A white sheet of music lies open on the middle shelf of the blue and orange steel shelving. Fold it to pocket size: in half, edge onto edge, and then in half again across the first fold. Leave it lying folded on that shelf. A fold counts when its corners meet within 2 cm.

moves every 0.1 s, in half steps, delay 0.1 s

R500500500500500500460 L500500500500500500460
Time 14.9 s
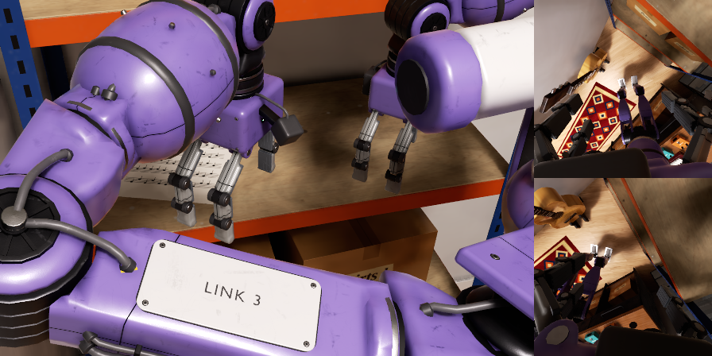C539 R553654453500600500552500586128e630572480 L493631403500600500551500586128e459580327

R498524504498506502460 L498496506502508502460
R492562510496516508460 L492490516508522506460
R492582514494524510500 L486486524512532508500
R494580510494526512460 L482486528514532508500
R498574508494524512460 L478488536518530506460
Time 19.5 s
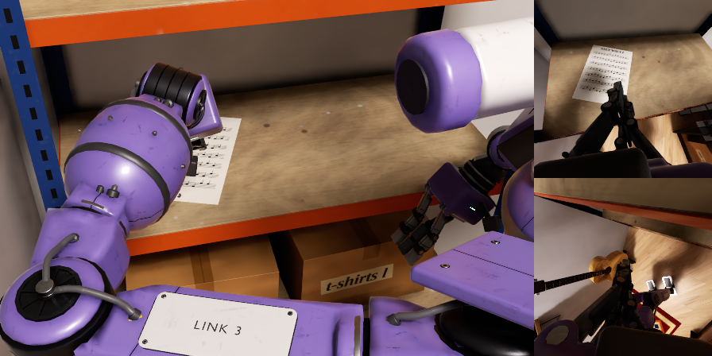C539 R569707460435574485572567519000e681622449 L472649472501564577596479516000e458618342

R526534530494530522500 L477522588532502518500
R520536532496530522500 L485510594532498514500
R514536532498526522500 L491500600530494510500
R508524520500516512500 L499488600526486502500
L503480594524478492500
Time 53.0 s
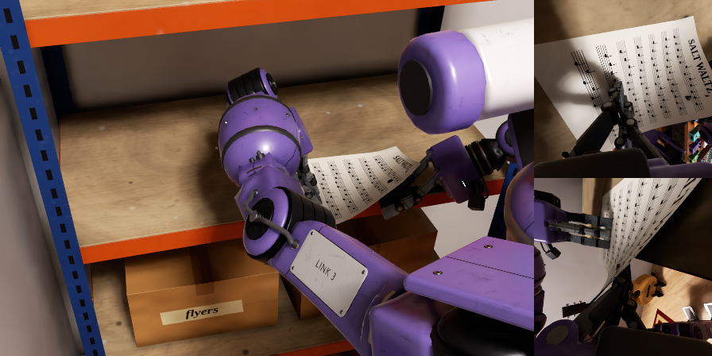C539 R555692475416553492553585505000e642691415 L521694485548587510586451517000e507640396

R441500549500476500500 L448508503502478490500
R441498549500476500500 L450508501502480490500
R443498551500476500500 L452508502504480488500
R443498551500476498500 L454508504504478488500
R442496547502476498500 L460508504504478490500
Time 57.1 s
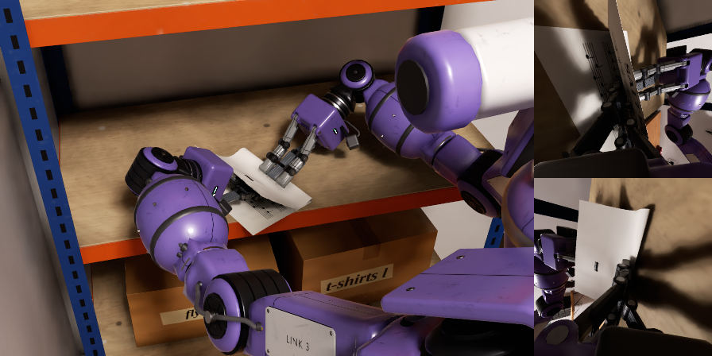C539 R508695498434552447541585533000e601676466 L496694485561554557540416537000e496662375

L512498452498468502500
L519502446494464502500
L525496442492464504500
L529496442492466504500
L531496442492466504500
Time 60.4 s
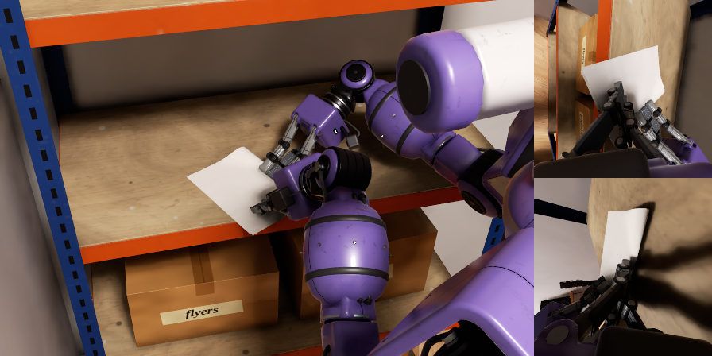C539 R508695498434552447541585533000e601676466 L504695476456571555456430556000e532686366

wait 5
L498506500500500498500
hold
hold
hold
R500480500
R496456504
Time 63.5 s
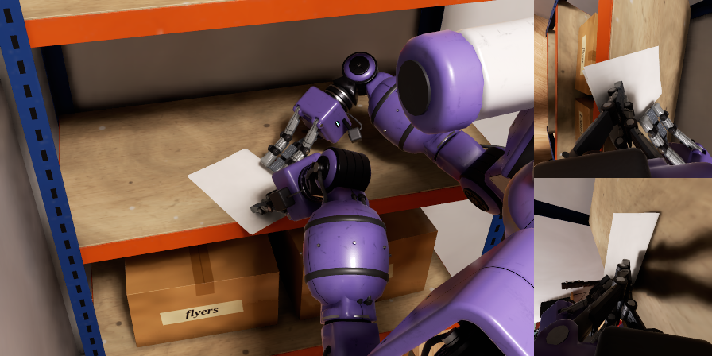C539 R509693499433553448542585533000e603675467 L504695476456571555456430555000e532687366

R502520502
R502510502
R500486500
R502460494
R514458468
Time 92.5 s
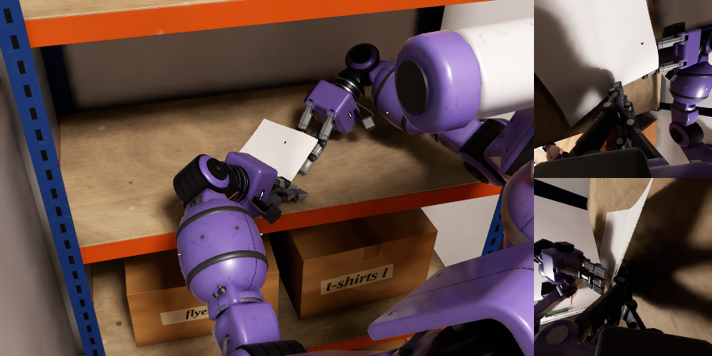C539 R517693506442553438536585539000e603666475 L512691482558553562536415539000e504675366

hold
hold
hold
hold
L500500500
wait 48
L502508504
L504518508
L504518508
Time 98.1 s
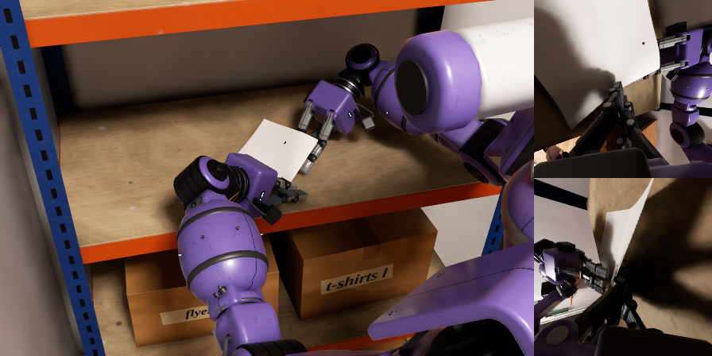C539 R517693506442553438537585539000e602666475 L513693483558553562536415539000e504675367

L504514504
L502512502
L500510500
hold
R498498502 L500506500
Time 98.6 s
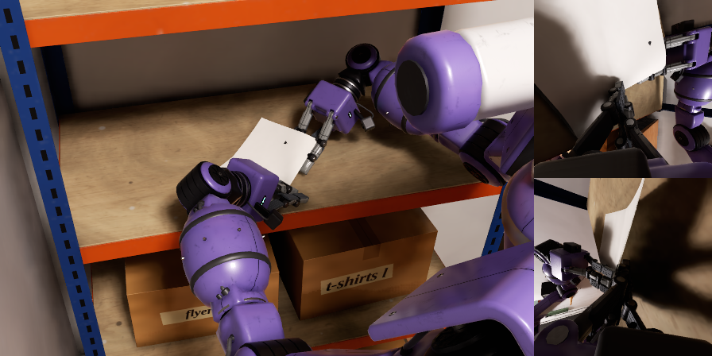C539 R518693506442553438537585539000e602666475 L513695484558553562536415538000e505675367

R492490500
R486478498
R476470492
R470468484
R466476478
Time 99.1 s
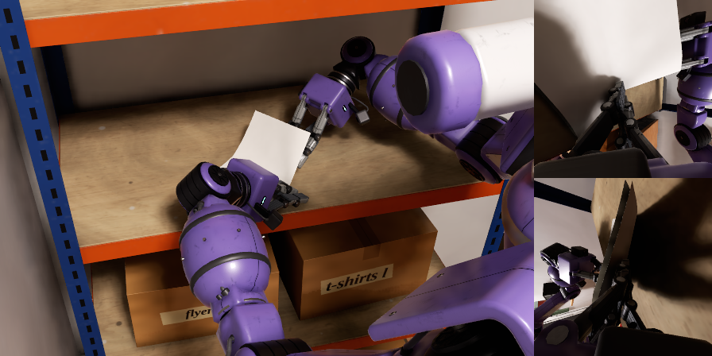C539 R513687504442553438537585539000e600665476 L513695484558553562536415538000e505675367

R468484478
R480492488
hold
hold
hold
hold
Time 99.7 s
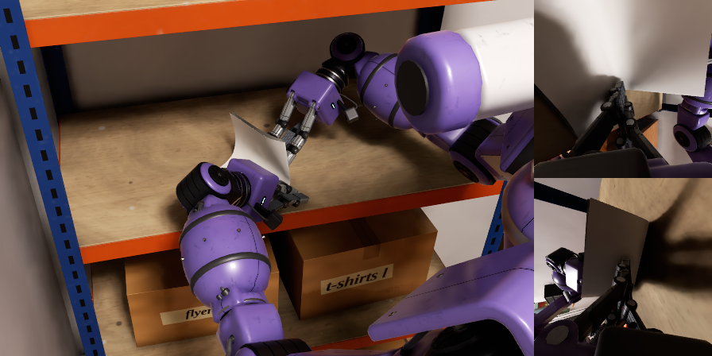C539 R508685501442553438537585539000e598665476 L513695484558553562536415538000e505675367

hold
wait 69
R482504490500496500500
R462506482500492500500 L500508500
R454514482500492500500 L500508500
R458522488500492500500
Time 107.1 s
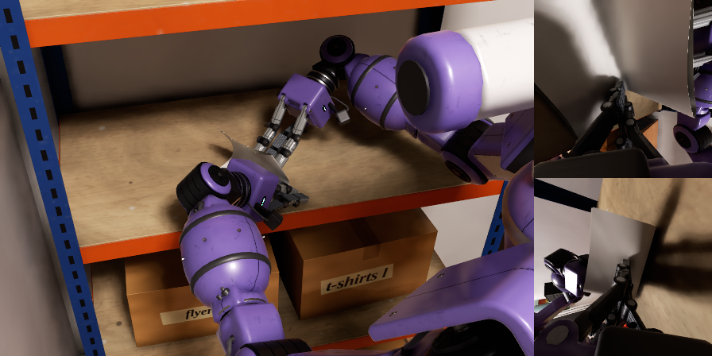C539 R502686498445553436535585540000e592665476 L513695484558553562536415538000e505675367

R472526494
R484522498
R494514500
hold
hold
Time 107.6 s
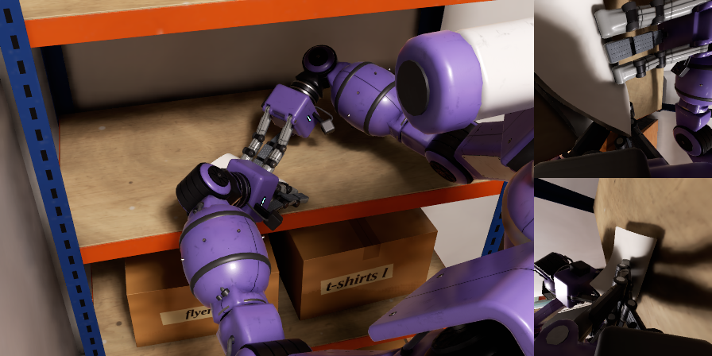C539 R497690497446553434534585541000e587665475 L513695484558552562536415538000e505675367

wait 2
L500500500
L500494500
L498492498
L494494492
L482496474
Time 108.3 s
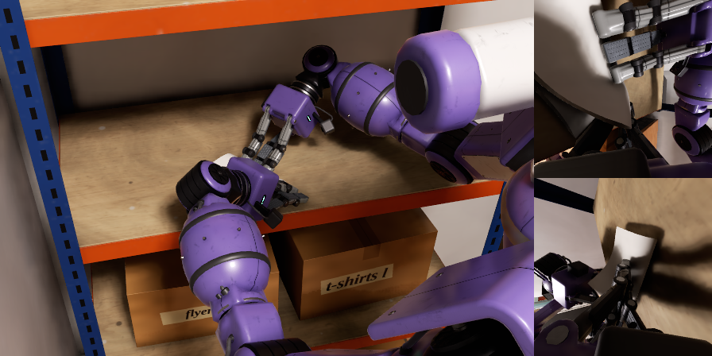C539 R497691497446553434534585541000e587665475 L513694483558553562536415539000e504675366

L468498456
L457498446
L455500446
L472510466
R500502500 L490518486
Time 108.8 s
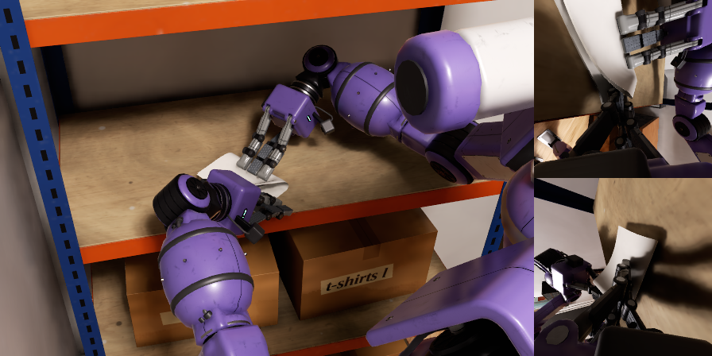C539 R497691497446553435534585541000e587665475 L503694471558553562536415539000e500678357

L500514498
hold
hold
L500506500
hold
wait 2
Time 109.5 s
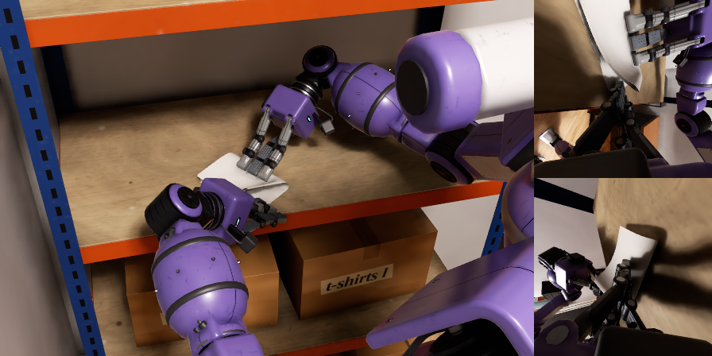C539 R497691497446553435534585541000e587665475 L503695470558553562536415538000e500679357

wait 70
R498502496500494500500
R498504492500488500500
R496506490500488500500
R498510492500490500500
R498512496
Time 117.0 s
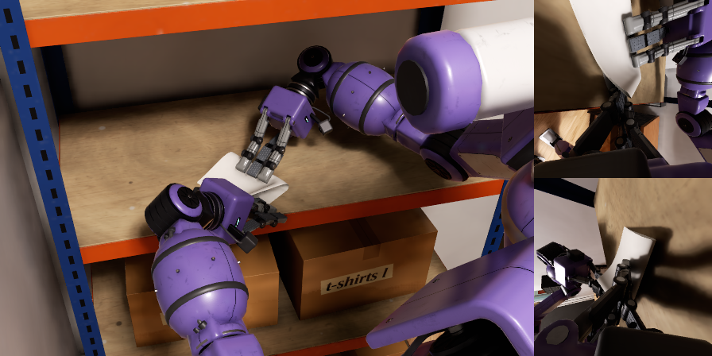C539 R497692495451553431530585543000e583663476 L503695470558553562536415538000e500679357

R500514500
R500516500
R500516500
hold
hold
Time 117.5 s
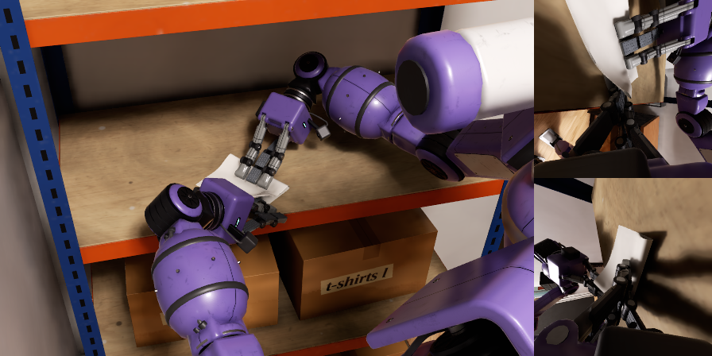C539 R497695495452552430530585543000e583663475 L503695470558553562536415538000e500678357

hold
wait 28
L500498500
L496490494
L478482474
L460476458
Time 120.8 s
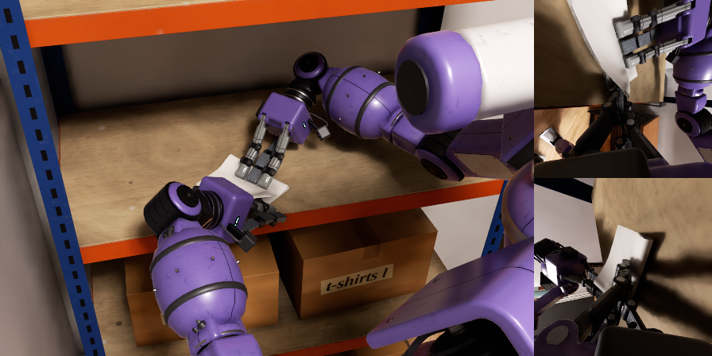C539 R497695495452552430530585543000e583663475 L501693468558553562536415539000e499678355

L450460471498492500500
L448446501498484502500
L458462540494482506500
L469492570490480506500
L483514572490482506500
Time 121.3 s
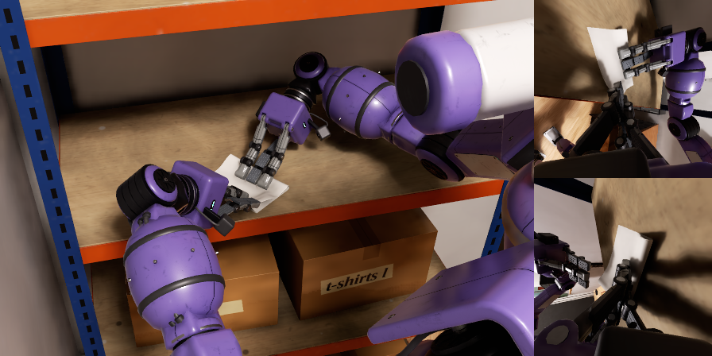C539 R497695495452553430530585543000e583663476 L489684472548558566533418547000e493672358

L495530558492484506500
L500538536496488504500
L500540516498492502500
L502540504
L502532502
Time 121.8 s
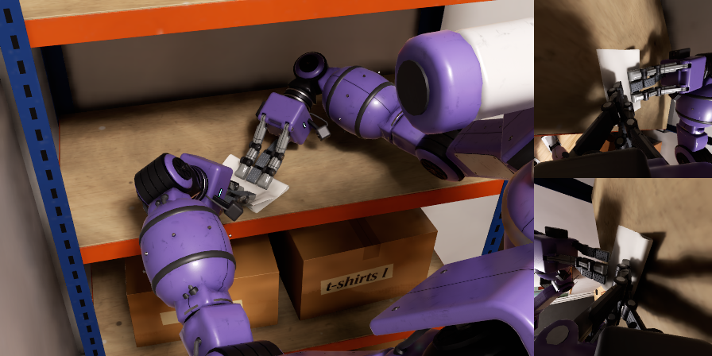C539 R497695495452552430530585543000e583663476 L488693480540562568531421553000e496672363

L500518500
hold
L500508502500500500500
hold
hold
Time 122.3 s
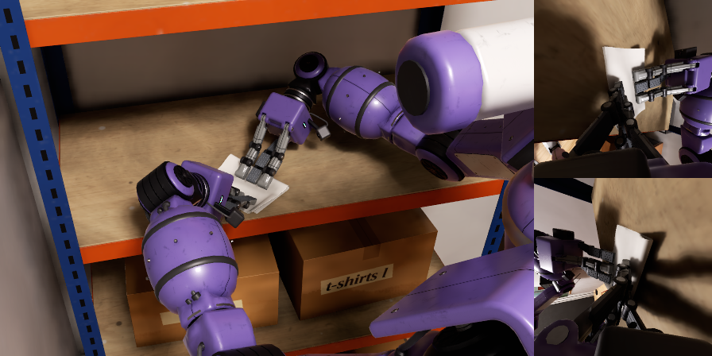C539 R497695495452553430530585543000e583663475 L488695480540561568531421553000e497672362

R500480500
R498458502
R482464522500506500500
R468486540500512500500
R461496550500516500500
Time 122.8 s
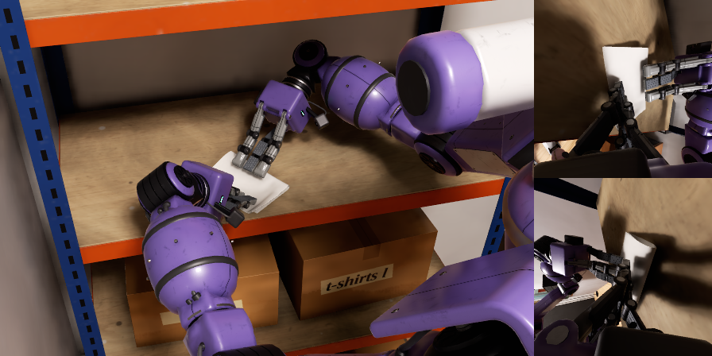C539 R493688499449553432532585542000e580660478 L488695480540561568531421553000e497672362

R465502552500516500500
R484520542502510500500
R506538530
R512542518
R506534510
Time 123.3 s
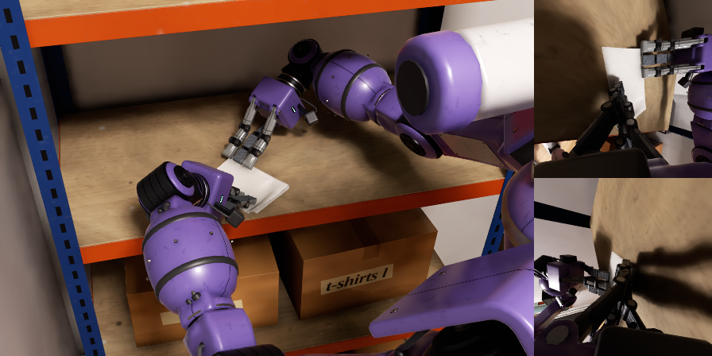C539 R491694509444553436535585540000e573653479 L488695480540561568531421553000e497672362

R502520504
R502512502
R502488502
R502462498
R512460478
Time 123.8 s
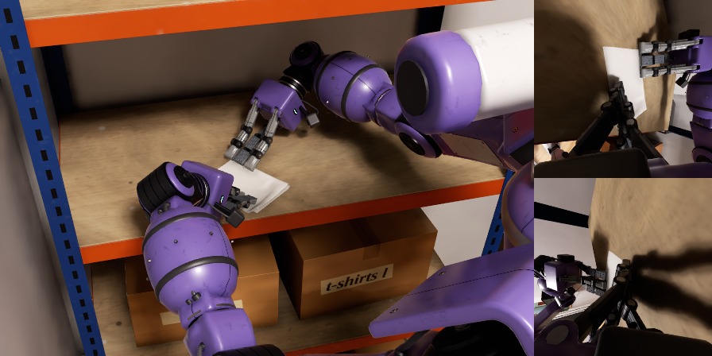C539 R491691509444553436535585540000e574654480 L488695480540561568531421553000e497673362

R528482456500496500500
R535496448
R536500454498496502500
R530520480
R522538506498498500500
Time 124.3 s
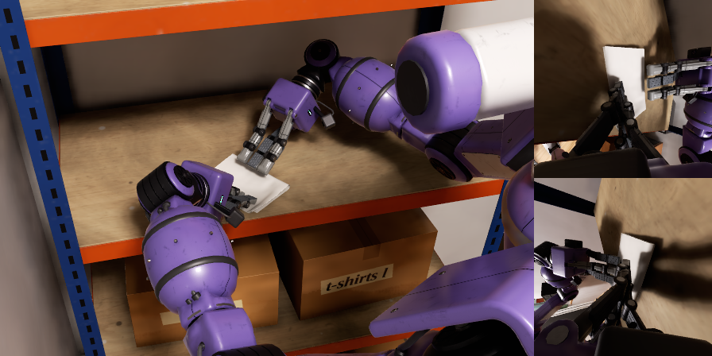C539 R499690499445553436534585541000e588665476 L488695480540561568531421553000e497672362

R512540514
R506534508
R502520504
R502512502
R502488502
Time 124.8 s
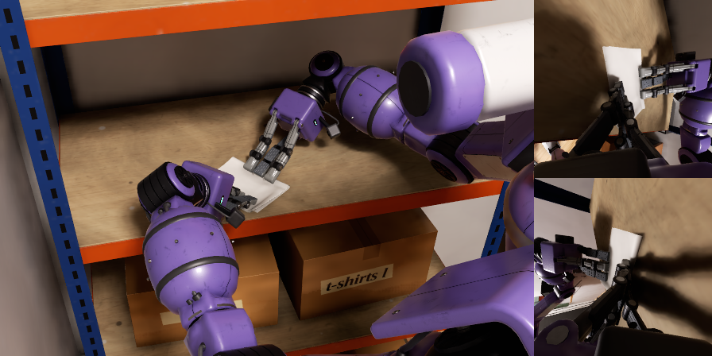C539 R501695500445552434533585540000e587664476 L488695480540561569531421552000e497672363

R502462498
R514460476
R528480456
R533496446
R534500454
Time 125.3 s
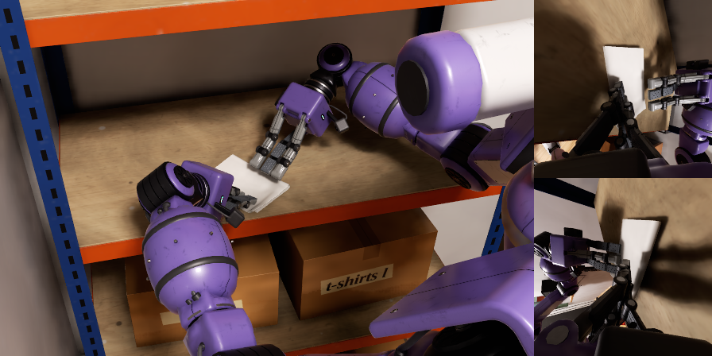C539 R506688492445554435534584541000e597669473 L488695480540561568531421552000e497672362

R530520480
R522538508
R510540516
R504534508
R502520502
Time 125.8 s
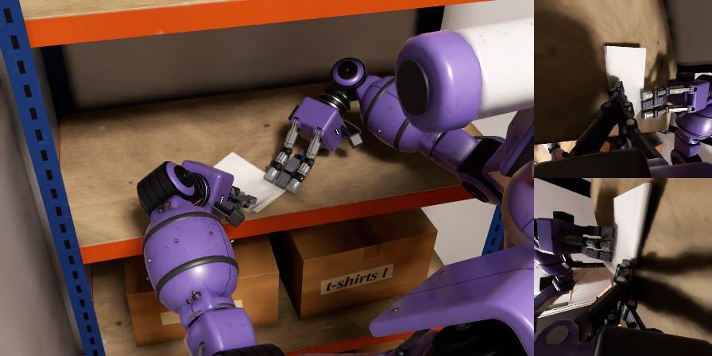C539 R511695491445552435533585541000e601672470 L488695480540561568531421553000e497672362

R502510502
R500486500
R498462500
R498462500
hold
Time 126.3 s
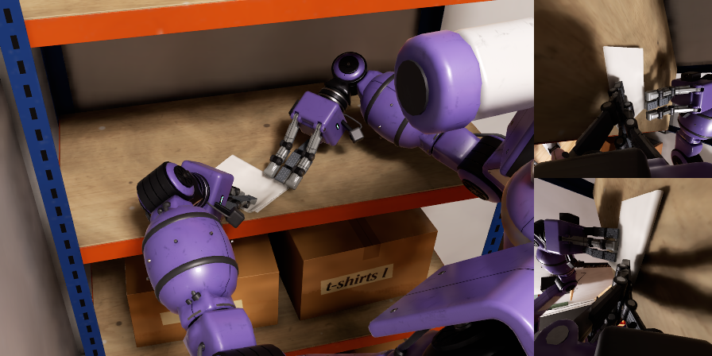C539 R511689491445553435534585541000e602671471 L488695480540561568531421553000e497672362

hold
hold
hold
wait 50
R502494496 L502488494
R506486492500498500500 L504468488
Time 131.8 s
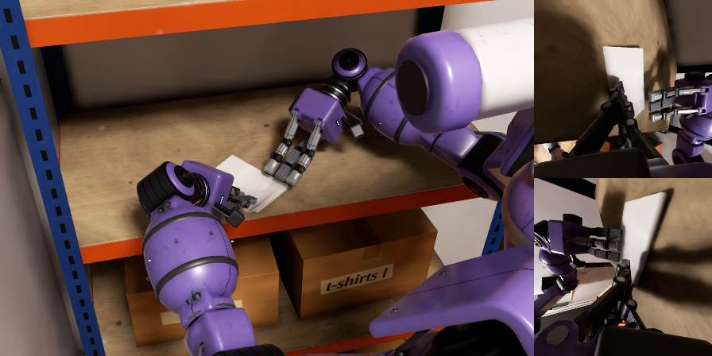C539 R511689491446553435534585541000e602671471 L488694480540561568531421553000e497673362

R510480490500496500500 L508450486
R514474486500496500540e516490508 L512446482500500500540
R524458474500494500540e540478514 L522438466500500500540
R536444458500490500540e550478511 L529430448500500500540
R543434450500490500540e556474511 L537426436500502500540
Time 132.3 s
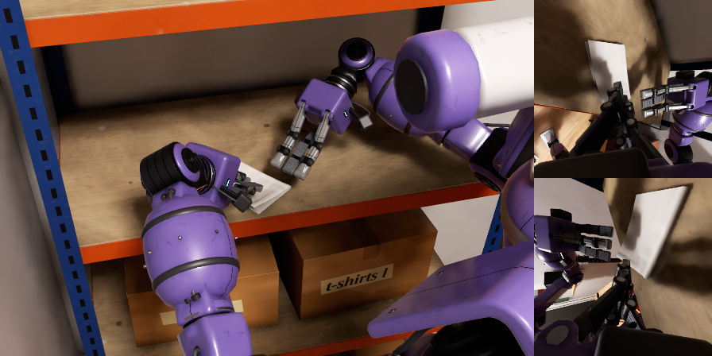C539 R516678485449553432532584543000e610667473 L493677472539562569531421553002e494674357

R545436446498490500540e558470513 L539430432500502498540
R545448448498488500540 L539442434500502498540
R545462448498488500540 L537460436498502498540
R543470450498490500540 L535468438500502498540
R540474454498492500540 L535474442500502500540
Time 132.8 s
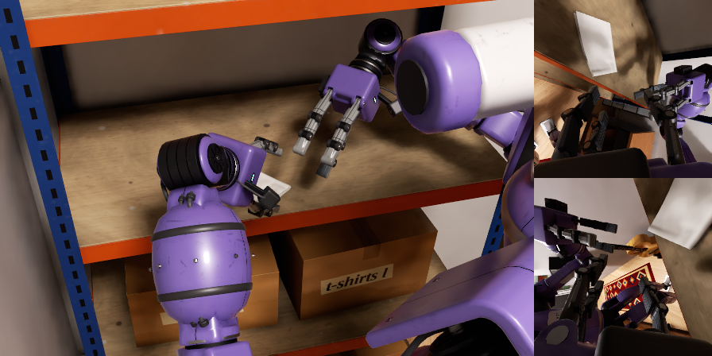C539 R529665470456554428528584546084e623663474 L503663453539561568531421553096e494678347

R526486470498494500540 L522486464500502500532
R508496492498496500525 L508496488
R498502502 L500502502
hold
hold
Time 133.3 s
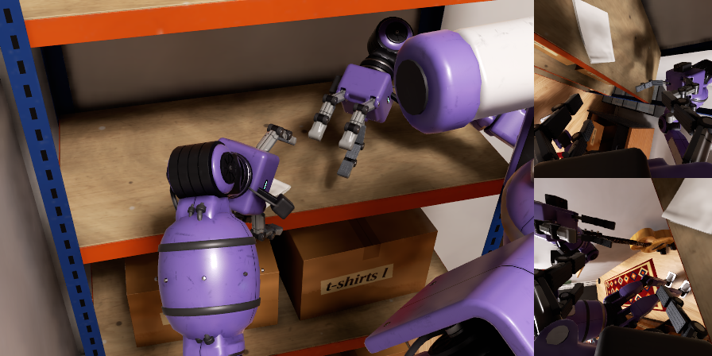C539 R532663466458553426527585546128e626663473 L506661449540561568531421553128e494679345

hold
hold
R466508516500504500460 L490516504500500498460
R434516531500508500460 L480530508500500498460
R422520537500508500460 L474536510502500500460
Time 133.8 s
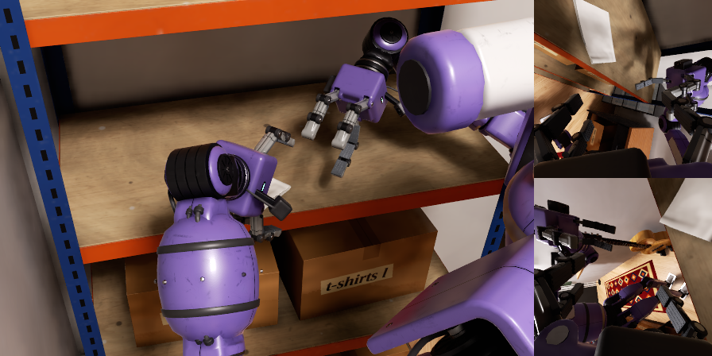C539 R525665469456553427528585545126e620663475 L504664449540561568531421553128e494680344

R426522537502508500460 L476536508502500500500
R432526539502510500460 L482536508502498498500
R436530541502510502460 L484536510502498498460
R440534543502510502460 L484538512502500500460
R444536543500510500460 L486542512502500500460
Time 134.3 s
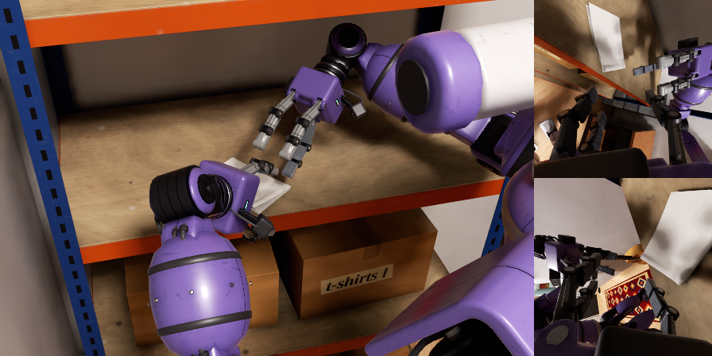C539 R507672480451553431531585543082e604663477 L499674452541559569530419551065e496682342

R452536536500510500460 L494548514504498498460
R462536530502508500460 L500554514504500498460
R468534526502504500460 L502554516504500498463
R472534522502504500460 L502548516
R480530516502504500460 L502536514
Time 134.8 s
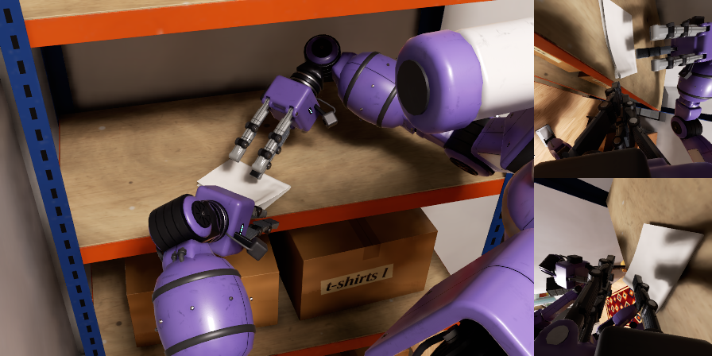C539 R496682488447553433533585541025e594663478 L498688457542556571528417549000e502686341

R488522510502502500474 L504522510
R492518506 L504514508
R494516504500500500500 L504512506
R496508504 L500506504
hold
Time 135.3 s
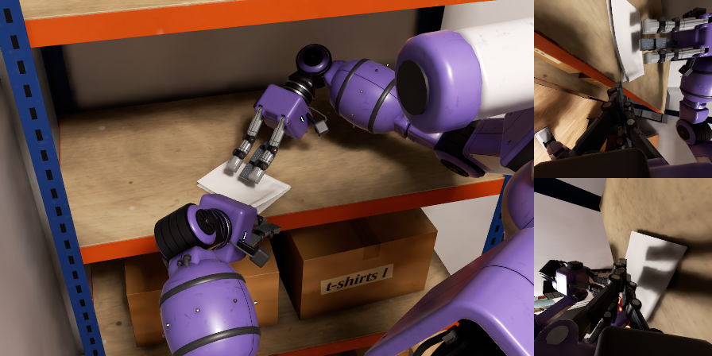C539 R494687490447553434533585541000e591663477 L499692459542556571528417549000e503686341

R500500500 L500498500502500500500
hold
hold
hold
hold
hold
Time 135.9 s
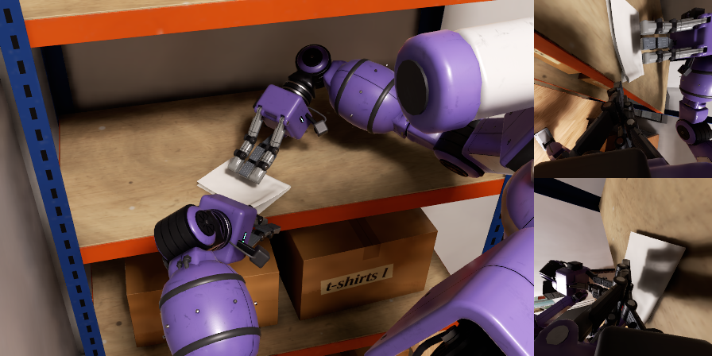C539 R494687490447553434533585541000e591663477 L499692459542556572528417548000e503686341

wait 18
R500504500 L502508506502500498500
R500508502 L506512510
R502512502 L508510512502500498500
R502514504 L508504512
R500524504 L508502510502500498500
